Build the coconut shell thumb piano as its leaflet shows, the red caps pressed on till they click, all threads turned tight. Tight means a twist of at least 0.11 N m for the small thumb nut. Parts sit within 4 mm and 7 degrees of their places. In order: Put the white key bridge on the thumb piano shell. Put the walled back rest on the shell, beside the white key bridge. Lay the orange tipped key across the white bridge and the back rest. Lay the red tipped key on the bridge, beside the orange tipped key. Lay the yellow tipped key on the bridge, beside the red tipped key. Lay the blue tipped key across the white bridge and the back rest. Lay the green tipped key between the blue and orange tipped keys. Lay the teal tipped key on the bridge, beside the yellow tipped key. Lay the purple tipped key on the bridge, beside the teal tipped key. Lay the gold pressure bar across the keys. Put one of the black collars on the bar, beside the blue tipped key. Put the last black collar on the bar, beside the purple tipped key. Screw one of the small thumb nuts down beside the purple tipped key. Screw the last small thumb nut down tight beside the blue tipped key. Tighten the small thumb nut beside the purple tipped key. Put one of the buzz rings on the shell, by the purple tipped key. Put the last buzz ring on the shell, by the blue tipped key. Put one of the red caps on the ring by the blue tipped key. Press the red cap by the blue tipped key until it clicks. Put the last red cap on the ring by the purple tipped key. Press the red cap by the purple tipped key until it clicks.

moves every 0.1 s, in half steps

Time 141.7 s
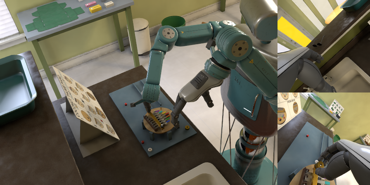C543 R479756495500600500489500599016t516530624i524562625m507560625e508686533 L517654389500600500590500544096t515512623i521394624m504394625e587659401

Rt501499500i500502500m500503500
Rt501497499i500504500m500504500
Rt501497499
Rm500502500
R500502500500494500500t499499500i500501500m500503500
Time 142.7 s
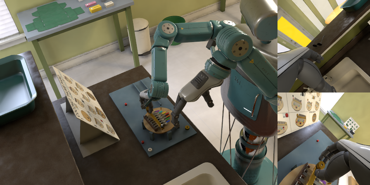C543 R478756495500600500444500583026t516526624i524567625m507567625e507682539 L517654389500600500590500544096t515512623i521394624m504394625e587659401

R500500500500384500500
R502498501500382500500e502474596
R502500501498382499500e501502611
R500500500499382497500
R500500500500384500500
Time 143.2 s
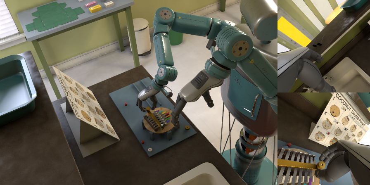C543 R479756495501600500400501491026t516526624i523567625m507567625e507679564 L517654389500600500590500544096t515512623i521394624m504394625e587659401

R497500501500392500500
R497500501498400499500
R497500501498414499500e515500544
R497500501498428499500
R496498500498436499500
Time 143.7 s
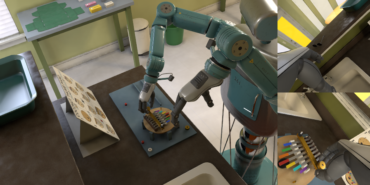C543 R479756495500600501441501419026t516526624i523567625m507567625e511681579 L517654389500600500590500544096t515512623i521394624m504394625e587659401

R496498500498438499500e497538516
R498500499500434500500e492570516 Le500500500
R500502500500430500500e490578507
R500500500500428500500e490574493
R497500501500418500500
